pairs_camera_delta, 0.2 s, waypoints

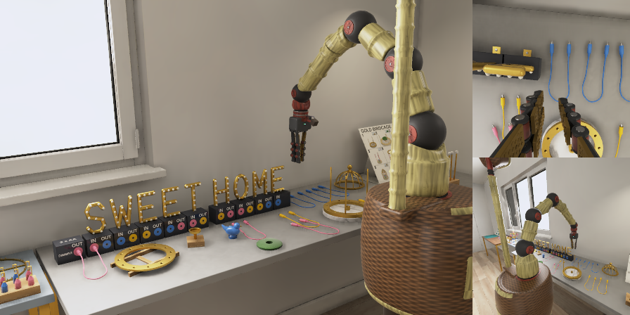R 271 -1 1989, 0 97 26, 76 -16 63, 22. Base. Camera 671, -3 -97 -22

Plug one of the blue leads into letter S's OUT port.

position x=+45 y=-12 z=+52 rotation rx=+0.3 ry=-0.9 rz=-0.6 | base forward=+0 left=+0 turn_left=+0.0
